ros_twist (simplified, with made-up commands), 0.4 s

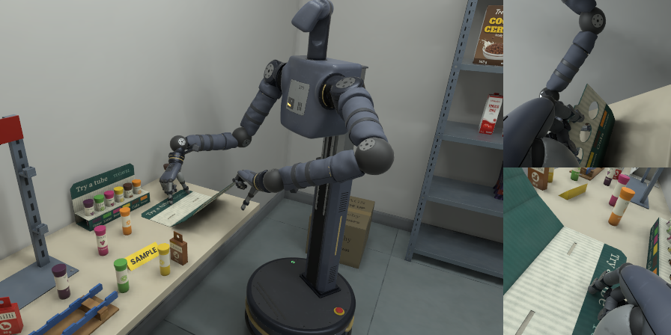R 546 -148 814, -17 28 -95, 82 57 2, 67, tips 15 -12 123, 16 97 126, 7 43 74, -10 40 66, -21 39 60. L 387 94 911, 33 -46 -83, 22 89 -40, 71, tips 15 12 123, 16 -104 124, 6 -44 75, -10 -40 66, -21 -39 60. Base. Camera 888 1129 1502, -43 -82 -39, -89 45 4

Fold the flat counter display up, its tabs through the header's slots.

right_twist: {linear: {x: 0.000, y: 0.001, z: 0.000}, angular: {x: 0.04, y: 0.02, z: 0.02}}
right_gripper: {position: 0.053}
right_thumb: {thumb_x: 0.000, thumb_y: 0.000, thumb_z: 0.000}
right_index: {index_x: 0.000, index_y: 0.000, index_z: 0.000}
right_middle: {middle_x: 0.000, middle_y: 0.000, middle_z: 0.000}
right_ring: {ring_x: 0.000, ring_y: 0.000, ring_z: 0.000}
right_little: {little_x: 0.000, little_y: 0.000, little_z: 0.000}
left_twist: {linear: {x: 0.105, y: -0.147, z: 0.126}, angular: {x: 0.19, y: 0.13, z: -0.01}}
left_gripper: {position: 0.071}
left_thumb: {thumb_x: 0.000, thumb_y: 0.000, thumb_z: 0.000}
left_index: {index_x: 0.000, index_y: 0.000, index_z: 0.000}
left_middle: {middle_x: 0.000, middle_y: 0.000, middle_z: 0.000}
left_ring: {ring_x: 0.000, ring_y: 0.000, ring_z: 0.000}
left_little: {little_x: 0.000, little_y: 0.000, little_z: 0.000}
cmd_vel: {linear: {x: 0.000, y: 0.000}, angular: {z: 0.000}}
